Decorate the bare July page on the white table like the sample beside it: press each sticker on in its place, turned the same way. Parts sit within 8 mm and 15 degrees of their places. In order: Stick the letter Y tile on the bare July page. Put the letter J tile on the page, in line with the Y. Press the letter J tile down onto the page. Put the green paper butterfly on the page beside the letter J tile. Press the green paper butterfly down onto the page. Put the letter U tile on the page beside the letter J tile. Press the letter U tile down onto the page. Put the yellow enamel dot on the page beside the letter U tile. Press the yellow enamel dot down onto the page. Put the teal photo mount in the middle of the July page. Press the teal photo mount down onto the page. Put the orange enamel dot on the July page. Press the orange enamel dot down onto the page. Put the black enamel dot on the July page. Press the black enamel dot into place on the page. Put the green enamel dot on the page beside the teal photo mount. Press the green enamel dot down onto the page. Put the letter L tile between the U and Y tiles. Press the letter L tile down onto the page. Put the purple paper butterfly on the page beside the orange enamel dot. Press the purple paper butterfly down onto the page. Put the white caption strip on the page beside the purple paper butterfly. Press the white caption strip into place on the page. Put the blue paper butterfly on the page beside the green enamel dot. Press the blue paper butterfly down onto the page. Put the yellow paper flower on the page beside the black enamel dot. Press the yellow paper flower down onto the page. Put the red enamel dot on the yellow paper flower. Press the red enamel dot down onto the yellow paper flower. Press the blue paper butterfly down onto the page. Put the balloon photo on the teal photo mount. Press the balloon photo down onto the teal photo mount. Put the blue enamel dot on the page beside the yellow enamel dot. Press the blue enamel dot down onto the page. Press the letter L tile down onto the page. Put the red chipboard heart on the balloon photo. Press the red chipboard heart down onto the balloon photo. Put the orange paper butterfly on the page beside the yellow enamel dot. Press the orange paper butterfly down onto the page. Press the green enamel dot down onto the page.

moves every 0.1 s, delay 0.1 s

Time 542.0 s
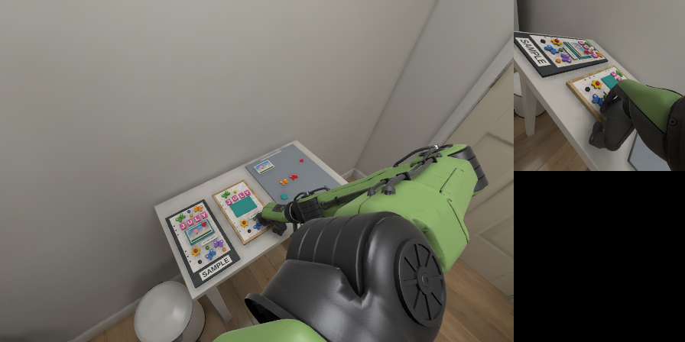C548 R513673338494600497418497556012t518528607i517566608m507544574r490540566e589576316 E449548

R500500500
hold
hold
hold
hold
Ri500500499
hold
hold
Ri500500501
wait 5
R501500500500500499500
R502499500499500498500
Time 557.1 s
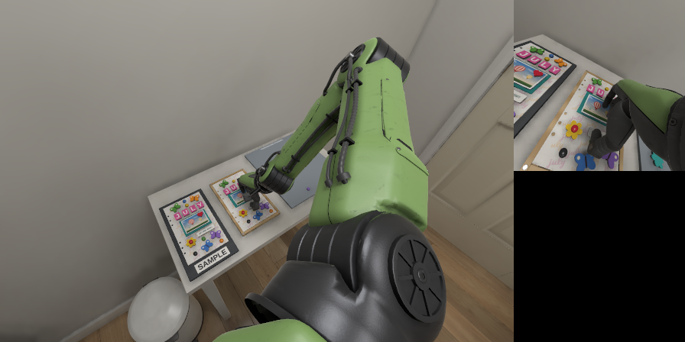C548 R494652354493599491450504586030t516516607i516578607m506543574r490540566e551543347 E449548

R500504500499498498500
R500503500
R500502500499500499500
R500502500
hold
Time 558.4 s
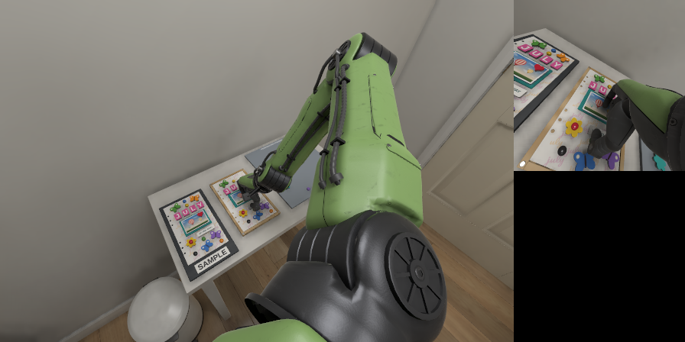C548 R494654354496599489448507585030t516516607i516578607m506543574r490540566e547542348 E449548

R499501499499500500500
R499502500499500499500
R499503500499500499500
R500503500499500499500
hold
Ri500500501
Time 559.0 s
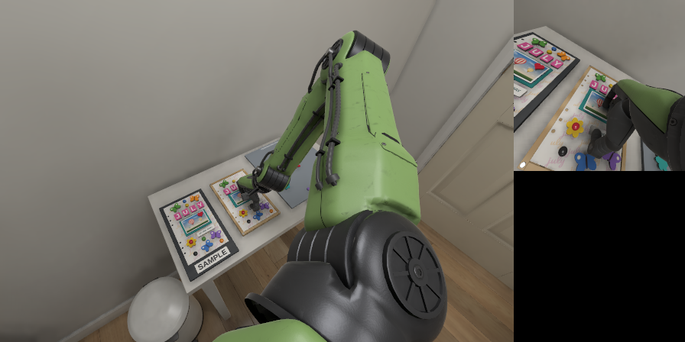C548 R494655354497599488449509585029t516516607i516578606m506543574r490540566e544541349 E449548

hold
Ri499500502
hold
R500500499
R500500499500500500500
hold
R500502500499500500500
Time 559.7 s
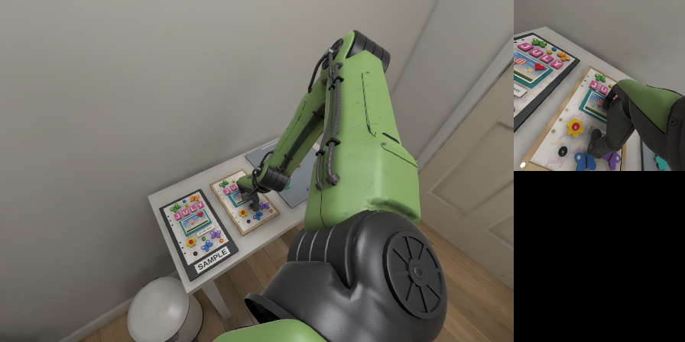C548 R494655354497599488448508585029t516516607i516578608m506543574r490540566e544541349 E449548

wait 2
R501502499
hold
Ri499501501
R501500499500500500500
R500498499501500501500i499501501
R500498500
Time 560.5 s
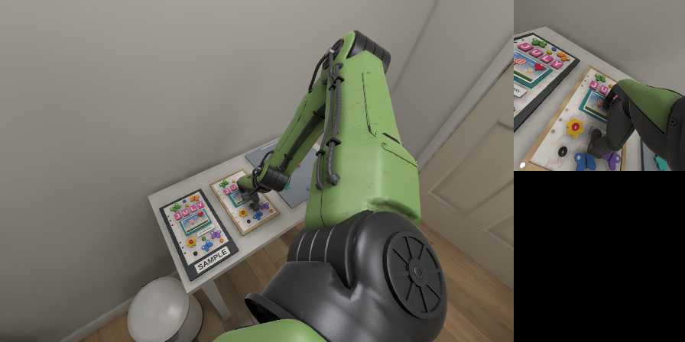C548 R494654354496599488448508585029t516516607i516578608m506543574r490540566e546542348 E449548

R500498500501500500500
R500494500503500501500i500500499
R500491499504501503500
hold
hold
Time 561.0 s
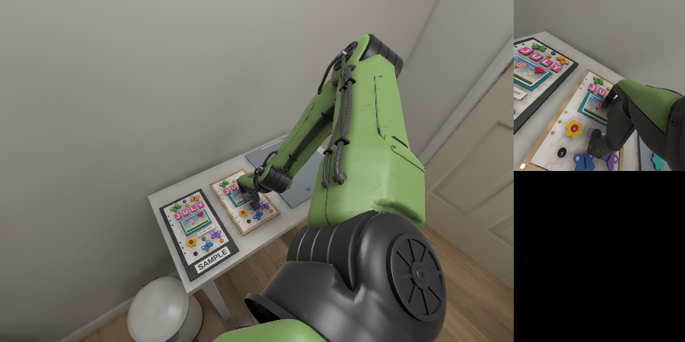C548 R494652354494600492449503586030t516516607i516578608m506543574r490540566e552543347 E449548

R499500500
hold
hold
hold
R500497500e501498500
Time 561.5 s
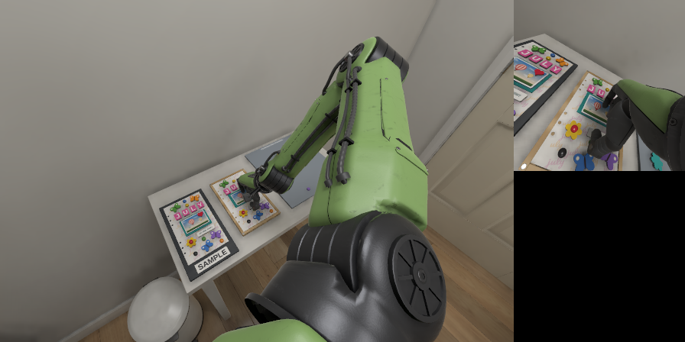C548 R494652354493600492449503586030t516516607i516578607m506543574r490540566e552543347 E449548

R500491500e501492500
R500483500e501484500
R500476500e503480499
R500474500e504479499
R501477500e501478500
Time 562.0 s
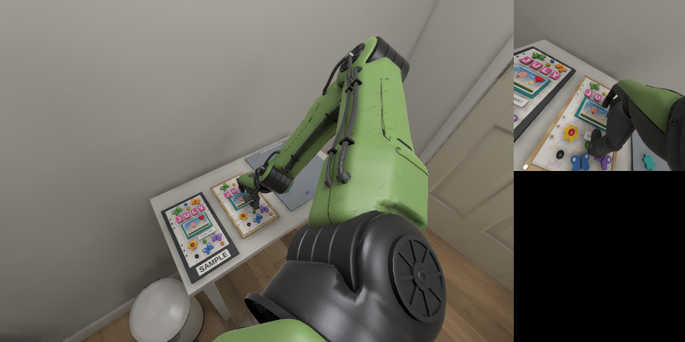C548 R494651354493600493449502586030t516516607i516578607m506543574r490540566e553542346 E449548

R501483500e497481501
R500492500e498490501
hold
hold
R501503502498498501500t501509499i501493500
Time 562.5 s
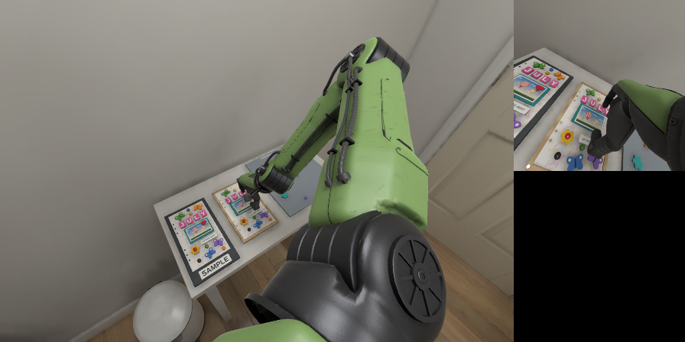C548 R494652354493599493449503586030t516516607i516578607m506543574r490540566e552543347 E449548

R502506505496497501500t501513499i501488500
R506510509494496502500i501488500
R510513513492494503500t501506500i501495500
R516514516491492504500i501496500
R523514517491491504500t499493500
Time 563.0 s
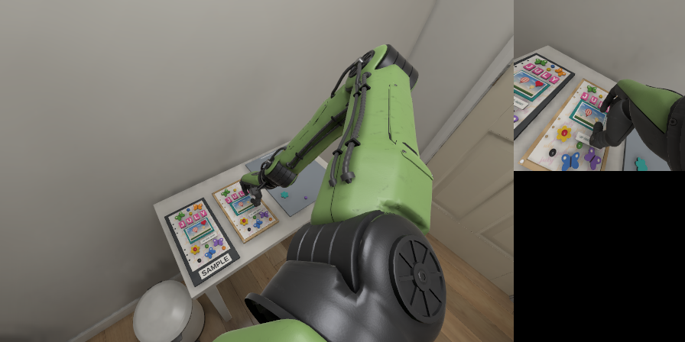C548 R497656358491598481442510581010t517530607i517566608m506543574r490540566e560548344 E449548

R529513518492492505500t499496499i500494498m500500498r500500498
R534510517493492505500t500501500i499500500m499500500r500500501
R539508517494491505500t500504499i500498499m500500499r500500499
R544505516496491505500t501502500i500502501m500500501r500500501
R547503515498492505500t500501500i500499500
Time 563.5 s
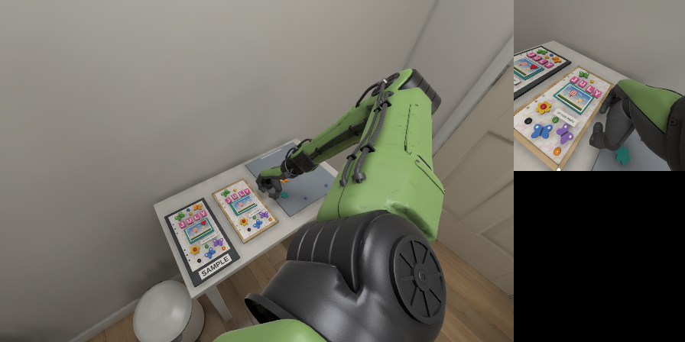C548 R515662367486593467428514568009t517529606i518562607m506543573r490540565e571556338 E449548

R549501514500493504500t501504499i501496499m500500498r500500499
R548500513502495503500t500501500i500501500m500500501r500500501
R548500512503496503500m500500501r500500501
R549499511505496502500t500499501r500500501
R549499511507497500500
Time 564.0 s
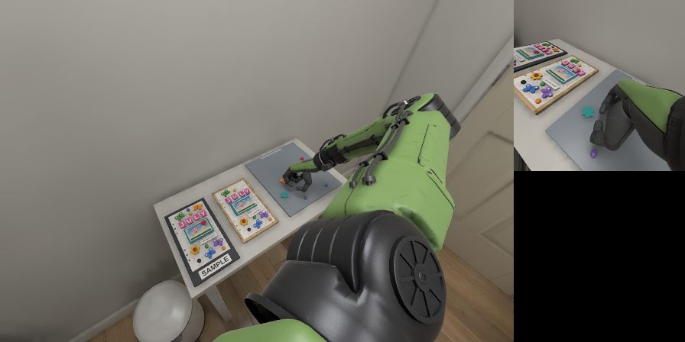C548 R542662375483593468421507560008t517530606i518563607m506543574r490540566e579563331 E449548

R549500511509499498500
R547502509509500497500
R541504508509501496500
R533506507508502495500
R522506505506502495500
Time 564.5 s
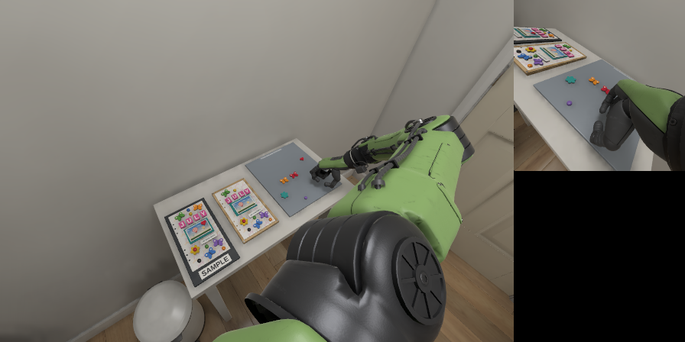C548 R565664380487597482420500560008t518530607i518564607m506543574r490540566e583568326 E449548

R512505504503502496500
R505502502
hold
R500500500500500500500
hold
R499502500501500500500
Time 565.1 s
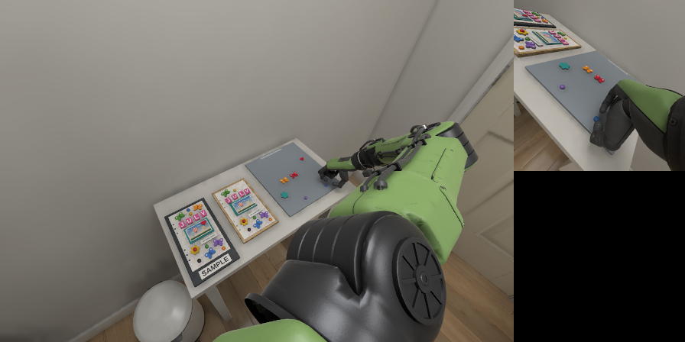C548 R572666382492599488422501562008t518530607i518564607m506543574r490540566e585569324 E449548

R496507502503501498500
R493512503505503497500
R494512503504503497500
R498509501503502498500
R500505500502502499500
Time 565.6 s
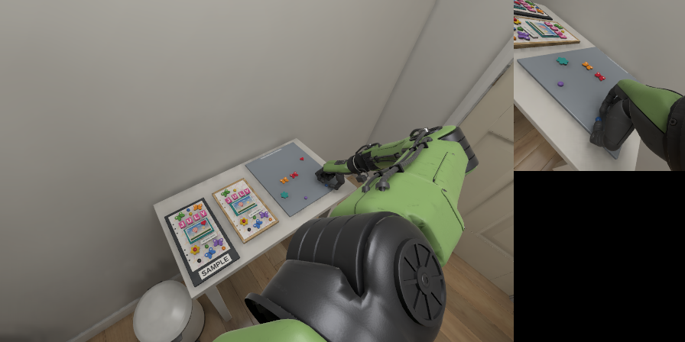C548 R570670383495600493424501565008t518530607i518564607m506543574r490540566e585571323 E449548

R500503500502501499500
hold
hold
hold
R500500499t500505500i500496500
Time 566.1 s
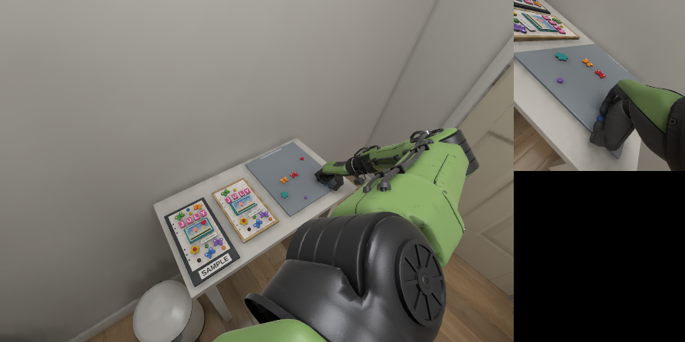C548 R570671383496600495425500566008t518530606i518564607m506543574r490540566e586571322 E449548

hold
Ri500496500
Ri501496500
Rt500501500i501496500
Rt500496500i500496500
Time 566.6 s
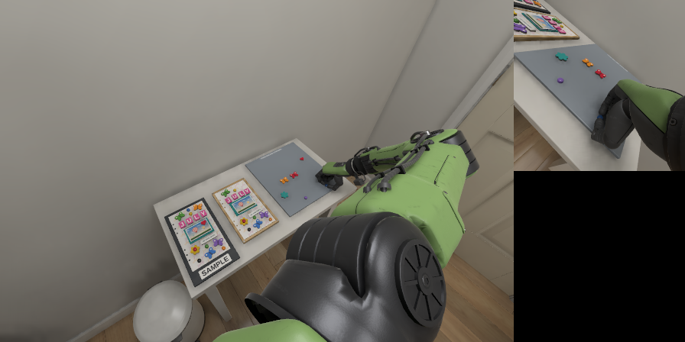C548 R570671383496600496425500566001t518535606i519558608m506543574r490540566e586572322 E449548

Rt500499499i500499499r500500499
Rt500502498i500498498m500500497r500500497
R500499500t500505498i500497498
R500497500499500501500m500500497r500500497
R500493500497499502500i501496499m500500497r500500497
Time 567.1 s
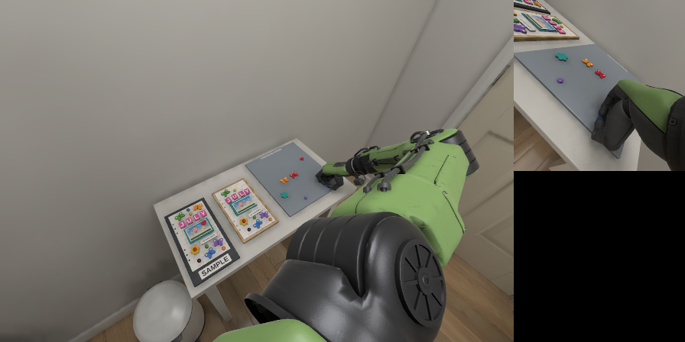C548 R570671383495600495425500566001t517534606i519557607m506543571r490540563e586572322 E449548

R500488500496497502500m500500497r500500497
R500488500496497502500t500502499i500497499m500500497r500500497
Rm500500497r500501498
Rm500501498
hold
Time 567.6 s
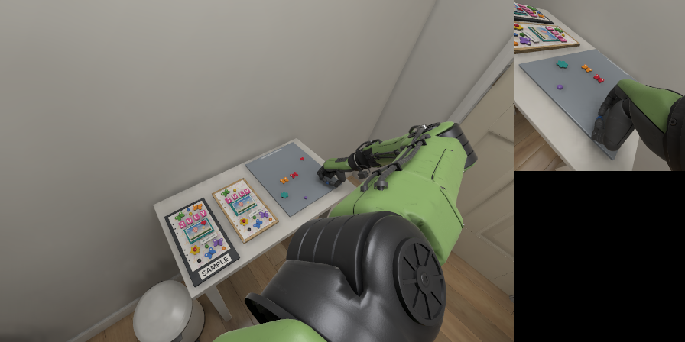C548 R570667383493599490423501563001t517534606i518557608m507544567r490541559e585569324 E449548

hold
R496494501499498502500
R491487502497495503500
R483480503496493505500
R476475503494491506500
R469471503493489507500
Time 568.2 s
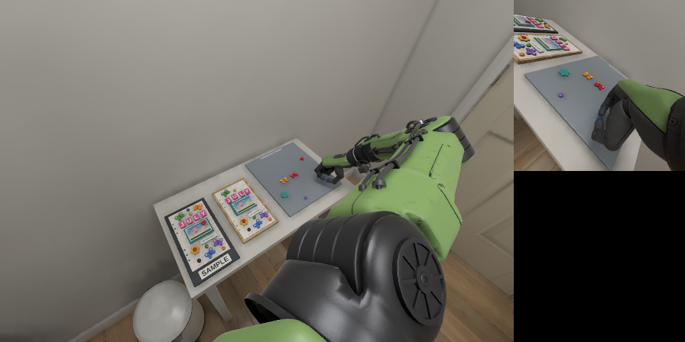C548 R566662384489598486419500558001t517534606i518557608m507544566r490541559e583567327 E449548

R465469503493488507500
R462470502494488506500
R460471501495489505500
R459472500496490504500
R459473500496490504500
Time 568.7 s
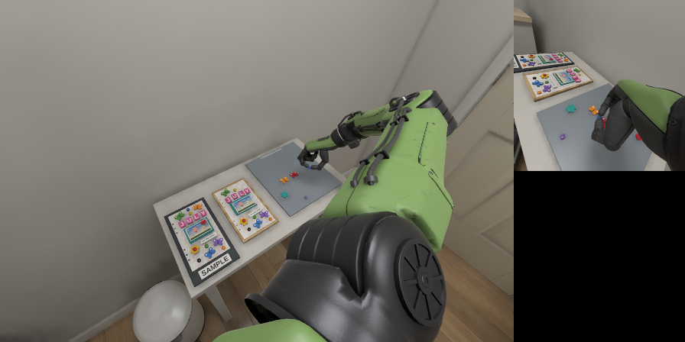C548 R545645385483594471408495538001t517534606i518557608m507544566r490541559e573557336 E449548

R458474500497490503500
R457475499498490502500
R457476499499491501500
R456476498500492501500
R456477497502492500500
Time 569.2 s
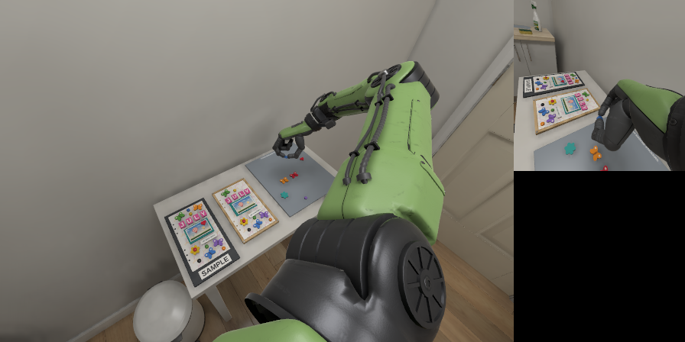C548 R524632384485592464403493523001t517534606i518557608m507544566r490541559e565550341 E449548

R455478497503492500500
R454480497505493499500
R454482496506494498500i501497498
R454483495508495498500t501502500
R454486494510497498500
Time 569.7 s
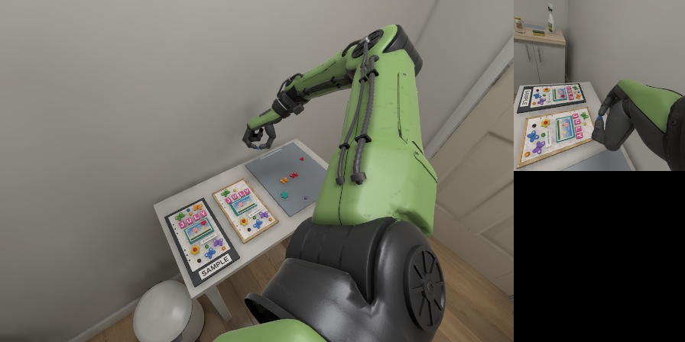C548 R497620383493595471400495507001t517534606i519557608m507544566r490541559e550535345 E449548

R457492493511498498500
R463497493512499497500t500504498i500497498m500500499r500501499
R474502495510501498500i500496498m500500498
R485504496507501499500t500505497r500501498
R495504498504501500500t500504498m500501498
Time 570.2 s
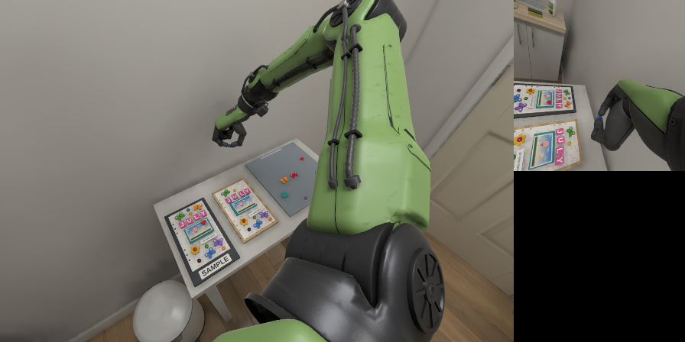C548 R479618381499599489400499505001t518534607i519556607m507544565r490542558e542526346 E449548

R499501500t500503499i500498499m500500499
Rm500500501r500500501
hold
R500500499m500500502r500499502
R500503499e500503500
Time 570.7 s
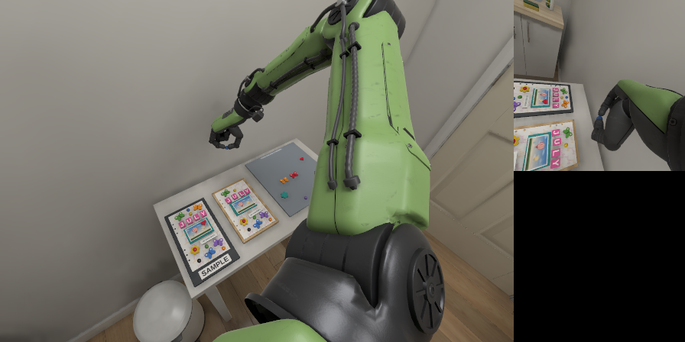C548 R477619380499600492400499505001t518534607i519557607m507545565r490543558e541526346 E449548

R500508500e500508500
R500513500e500514500
R500518500e499518500
R500523500e499521500
R500526500e499523500
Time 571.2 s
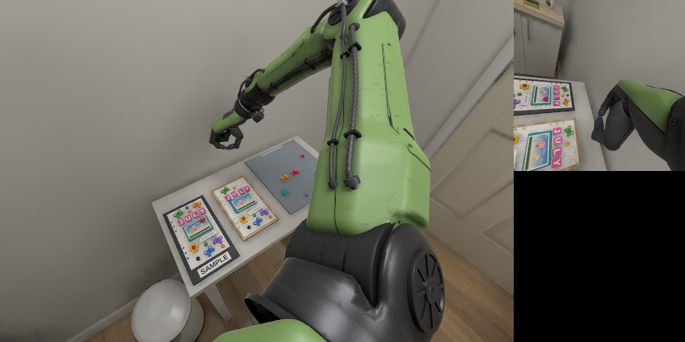C548 R477619380499600492400499505001t518534607i519557607m507544566r490542559e541527346 E449548

R499525500e499522500
R499523500e499522500
R499524500e499522500
R499523501e499522500
R499522501e500522500
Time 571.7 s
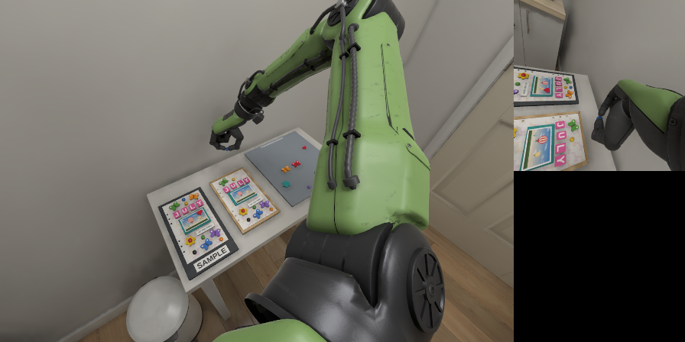C548 R478620380499600493400499506001t518534607i519557607m507544566r490542559e541527346 E449548

R499523501e500522500
R499523500e500522500
R499522500e500522500
R499522500e500522500
R499523501e499522500
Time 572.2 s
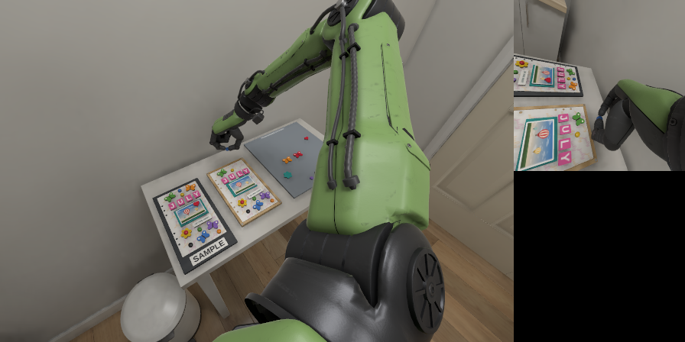C548 R477620380499600493400499506001t518534607i519557607m507544566r490542559e541527346 E449548

R499523501e499522500
R499523500e500522500
R499523500e500522500
R499521500e500521500
R499516501e500520499
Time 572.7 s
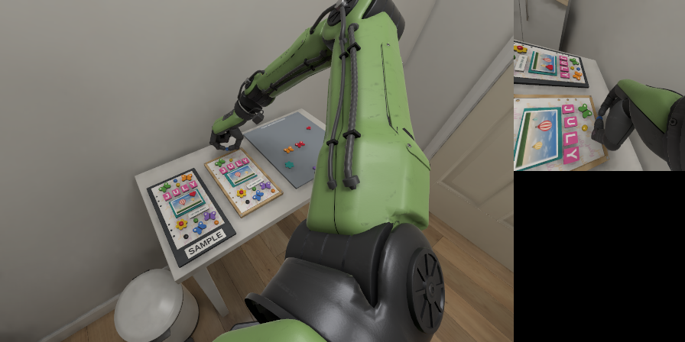C548 R477620380499600493400499506001t518534607i519557607m507544566r490542559e541527346 E449548

R500510501e500513500
R500504500e500506500
hold
hold
hold
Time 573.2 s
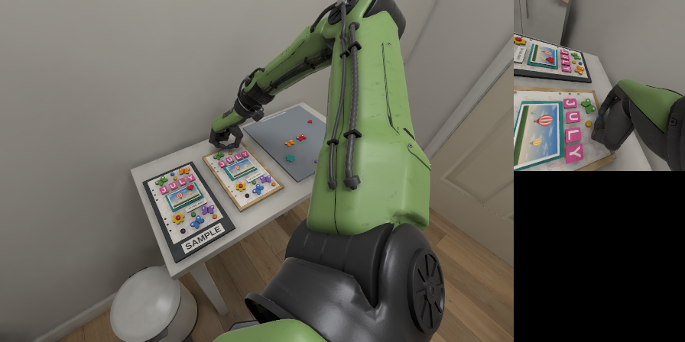C548 R477618380498600492400499505001t518534607i519557607m507544566r490542559e541526346 E449548

R500504499
R500507499501501499500
R500506500502501499500
R500503500i500499500
Rt500501500
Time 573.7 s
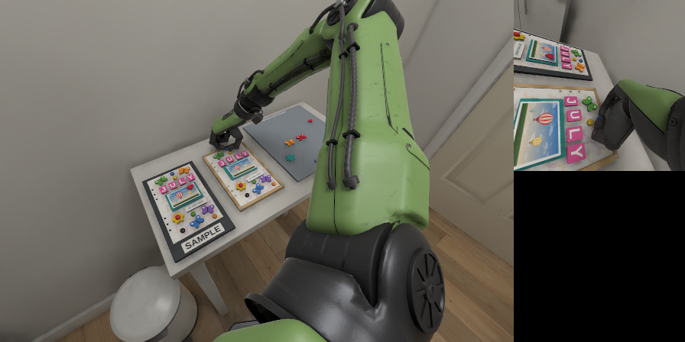C548 R477620380499600494400500506001t518534607i519557607m507544566r490542559e541526346 E449548

Rt500499500i500501500
Rt500497500i500502499
Rt500496500i500503500
Rt500498500i499504500m500499504r500499503
Rm500499505r500499505
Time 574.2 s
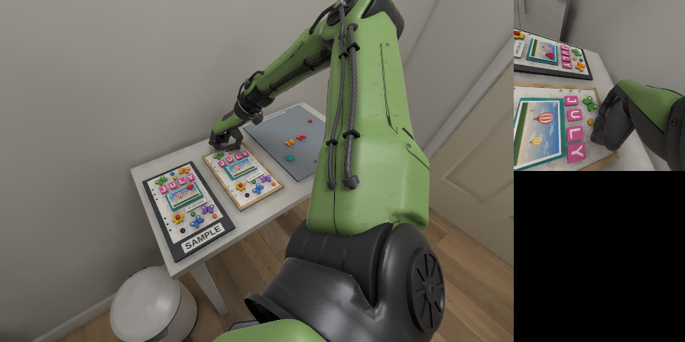C548 R477620380499600494400500506006t517531607i518559607m507544566r490542559e541526346 E449548

R500498499m500500506r500499505
R501496500499499500500t500496500i499505500m500499503r500500504
R505496500498495500500m500500502r500500502
R509498501499492500500m500500502
R511499502499491500500
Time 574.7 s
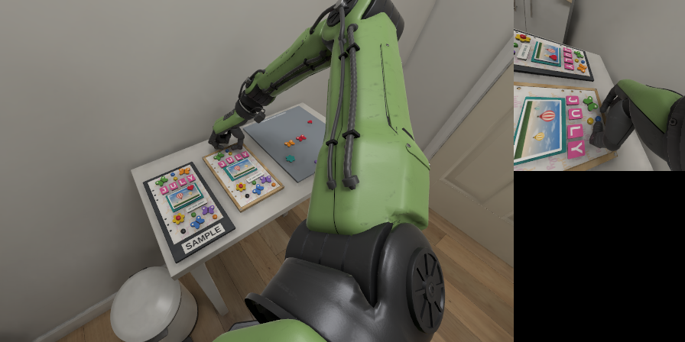C548 R479620380500600492400500502011t517528607i517566607m507543573r490540565e541526346 E449548

R511499501499491500500
R507500500499494500500
R502501500
R500501500500500500500
hold
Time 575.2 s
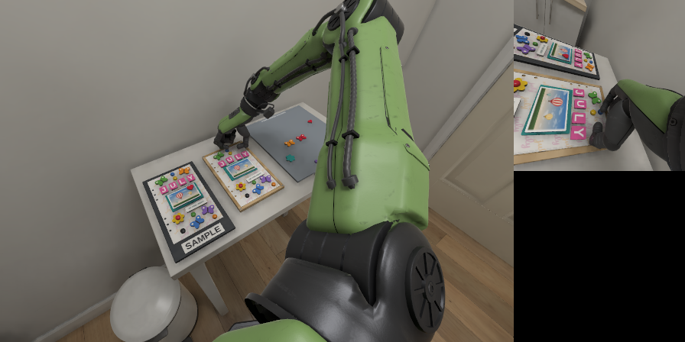C548 R482619381500600491400499491012t518528607i517566607m507543574r490540566e542527346 E449548

hold
hold
R499501500501500499500
R499502501
R499502500501501498500
R500502500
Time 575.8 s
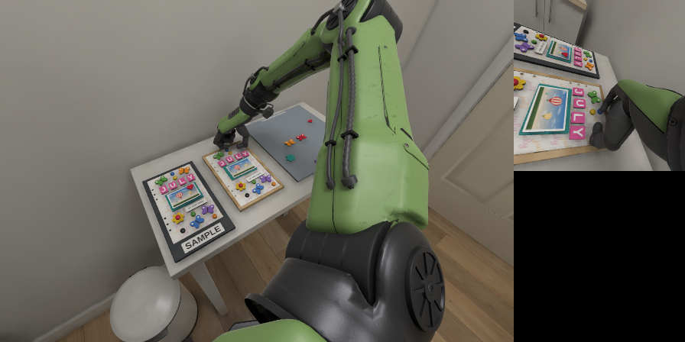C548 R482620381501600492400501491012t518528607i517566607m507543574r490540566e541527346 E449548

hold
hold
R500501500
hold
hold
R500500500i500499501
R500499500
R500500500
R500501500
R500502500
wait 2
R500500500i500501501
R500498500499499501500
